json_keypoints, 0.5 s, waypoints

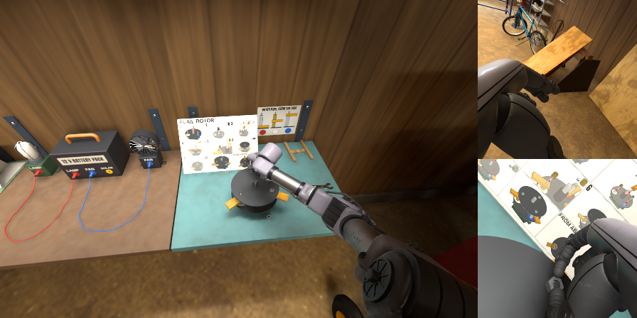R 486 -653 127, -1 1 -100, 81 -58 -1, 4, tips 16 32 108, 22 59 109, 5 44 65, -12 41 57, -27 38 53. L 538 459 522, 71 41 -57, 50 -87 0, 96, tips 15 12 123, 26 -105 124, 5 -106 125, -16 -106 122, -40 -102 103. Base. Head -58 45. Camera 203 -69 854, 37 -60 -71, -85 -53 0
{"right": {"points": [486.8, -654.6, 247.3, 476.3, -646.5, 127.5, 495.9, -660.4, 127.2], "thumb": [15.6, 32.5, 107.6], "index": [22.0, 59.0, 109.0], "middle": [5.0, 44.0, 64.6], "ring": [-11.6, 41.1, 57.0], "little": [-27.4, 38.5, 52.5]}, "left": {"points": [452.7, 410.2, 590.2, 567.0, 409.2, 521.6, 509.0, 509.6, 521.6], "thumb": [15.0, 12.0, 123.1], "index": [25.9, -105.4, 124.4], "middle": [5.0, -106.2, 125.3], "ring": [-16.1, -106.4, 121.7], "little": [-39.7, -102.0, 103.2]}, "base": [0.0, 0.0, 0.000], "head": [-1.016, 0.784]}

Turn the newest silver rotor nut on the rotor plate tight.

{"right": {"points": [482.9, -652.9, 245.3, 484.4, -642.4, 125.4, 481.1, -662.1, 125.2], "thumb": [16.8, 39.9, 104.6], "index": [21.0, 51.0, 105.1], "middle": [5.0, 44.9, 63.4], "ring": [-11.6, 42.3, 55.8], "little": [-27.4, 39.7, 50.9]}, "left": {"points": [452.8, 410.3, 590.3, 567.0, 409.3, 521.6, 509.0, 509.7, 521.6], "thumb": [15.0, 11.9, 123.1]}}
